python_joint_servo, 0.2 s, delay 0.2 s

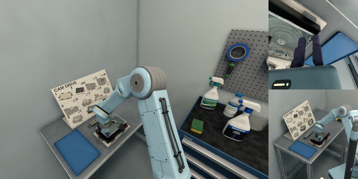R joints 8 36 32 112 -41 46 -44, 513 126 73, 0 0 -100, -96 28 0, 17. Torso joints 523. Base. Camera 23 152 682, 79 -31 -53, -37 -93 0
arm.servo_j([0.132, 0.632, 0.550, 1.953, -0.715, 0.806, -0.770])
arm.gripper.move(0.017)
torso.move(0.523)
base.move(0.000, 0.000, 0.000)

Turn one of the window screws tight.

arm.servo_j([0.271, 0.689, 0.733, 1.957, -0.902, 0.878, -1.557])
